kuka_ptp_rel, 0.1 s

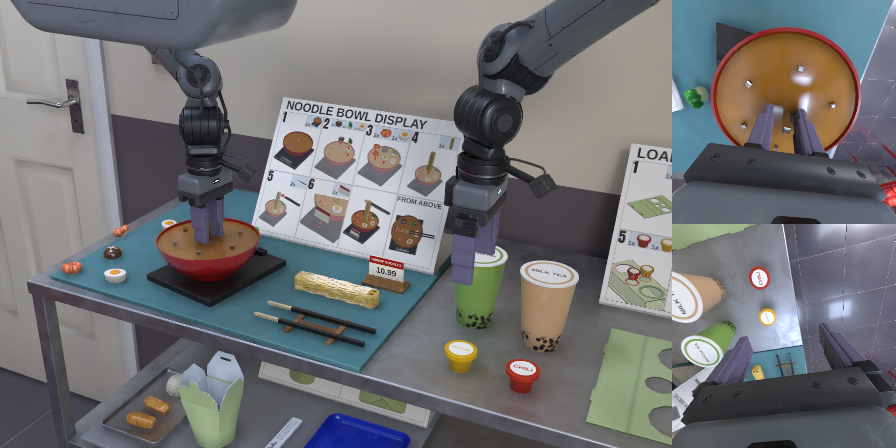R joints 86 63 -132 127 -52 -27 51, 268 -305 1079, 0 0 -100, -100 -7 0, 94. L joints 68 41 -123 100 -44 -23 -128, 334 239 962, 0 0 -100, -100 3 0, 30. Torso joints 717. Base. Camera -658 -633 1556, 78 47 -40, 52 -86 1

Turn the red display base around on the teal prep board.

L: PTP_REL {A1 0.08, A2 -0.10, A3 -0.29, A4 0.09, A5 0.14, A6 -0.02, A7 -1.05}
